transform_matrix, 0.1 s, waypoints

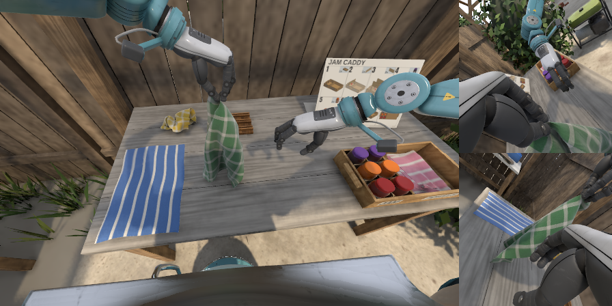R 396 -199 1043, 5 16 -99, 31 94 17, 51, tips 15 14 124, 21 80 125, 4 80 125. L 468 -15 1169, 1 -16 -99, -4 99 -16, 0, tips 16 -36 124, 21 -50 125, 6 -48 125. Base. Camera 129 -6 1394, 60 -5 -80, -8 -100 0
right matrix: -0.951 0.306 0.051 0.396 0.310 0.937 0.161 -0.199 0.001 0.169 -0.986 1.043; gripper: 0.051; thumb: 0.015 0.014 0.124; index: 0.021 0.080 0.125; middle: 0.004 0.080 0.125
left matrix: -0.999 -0.037 0.007 0.468 -0.037 0.986 -0.165 -0.015 -0.001 -0.165 -0.986 1.169; gripper: 0.000; thumb: 0.016 -0.036 0.124; index: 0.021 -0.050 0.125; middle: 0.006 -0.048 0.125
base: 0.000 0.000 0.000

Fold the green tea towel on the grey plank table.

right matrix: -0.945 0.322 0.055 0.397 0.326 0.930 0.168 -0.206 0.003 0.177 -0.984 1.041
left matrix: -0.999 -0.035 0.007 0.469 -0.035 0.987 -0.159 -0.014 -0.001 -0.159 -0.987 1.173; gripper: 0.001; thumb: 0.019 -0.069 0.108; index: 0.018 -0.028 0.113; middle: 0.005 -0.036 0.118
